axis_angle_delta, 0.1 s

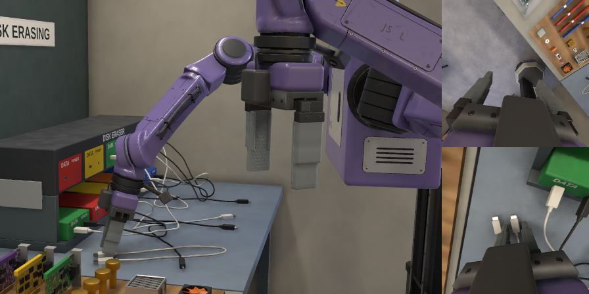R 591 19 884, 26 10 -96, 36 -93 0, 28. L 257 523 1161, 0 0 -100, 48 -88 0, 94. Base. Camera 281 1201 1292, 7 -99 -16, -100 -7 2

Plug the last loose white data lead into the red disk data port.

right position: 0.0 0.0 -0.7; rotation: 0.40 -0.89 -0.24 0.1
left position: 0.0 0.0 0.0
base: 0.0 0.0 0.0
